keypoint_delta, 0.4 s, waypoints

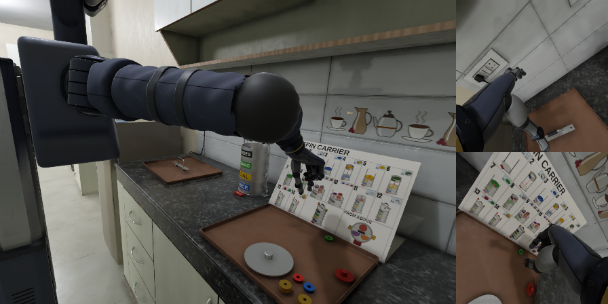R 245 260 653, 12 98 -13, 84 -3 55, 13, tips 15 27 125, 15 66 126, 7 43 74, -10 40 66, -22 39 59. L -197 108 1243, 14 98 10, -79 17 -59, 96, tips 15 37 106, 21 -130 107, 4 -131 108, -13 -131 105, -30 -124 84. Base. Camera 426, 1 23 97, 100 -4 0

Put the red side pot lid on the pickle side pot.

R533580383514496487512497503t500500500i500500500m500500499r500500500l500500500 L500500500t499500499i500500500m500500500r500500500l500500500 B500500500
